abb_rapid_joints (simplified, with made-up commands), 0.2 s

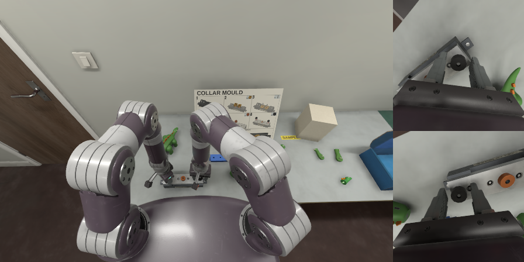R joints -32 43 47 91 -36 0 75, 314 -29 62, -1 -1 -100, 11 99 -1, 48. L joints -11 34 60 91 7 -5 -44, 316 143 62, 1 1 -100, 74 67 1, 47. Torso joints 830. Base. Camera 15 -1 915, 57 -2 -82, -3 -100 0
T_ROB_R: MoveAbsJ [-32.4,42.6,47.0,90.6,-35.9,0.2,74.8], v10, fine, tool0;
T_ROB_R: g_MoveTo 47.6;
T_ROB_L: MoveAbsJ [-10.8,34.3,59.5,91.2,7.3,-5.4,-44.4], v10, fine, tool0;
T_ROB_L: g_MoveTo 46.8;
Set_torso [829.9];
Set_base [0.0,0.0,0.0];

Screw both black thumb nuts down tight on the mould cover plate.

T_ROB_R: MoveAbsJ [-32.5,43.1,46.6,90.5,-49.0,0.4,62.3], v20, fine, tool0;
T_ROB_L: MoveAbsJ [-10.7,31.0,65.4,86.3,9.7,-2.7,-20.8], v150, fine, tool0;
Set_torso [831.4];
Set_base [0.1,0.1,0.0];
